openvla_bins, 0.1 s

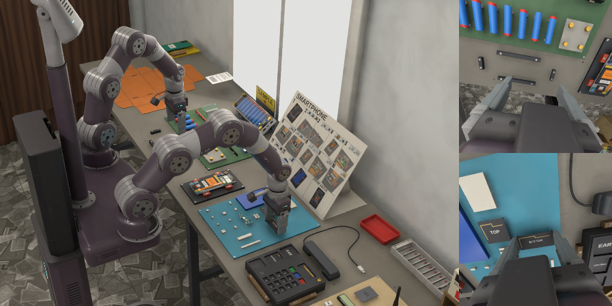R 152 232 1975, 0 82 58, 48 51 -72, 71. L -203 -109 2273, -1 82 58, 46 51 -72, 94. Base. Camera 1354, 0 -82 -58

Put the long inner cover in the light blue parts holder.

128 131 130 128 128 128 165 128 128 128 128 128 128 255 128 128 128
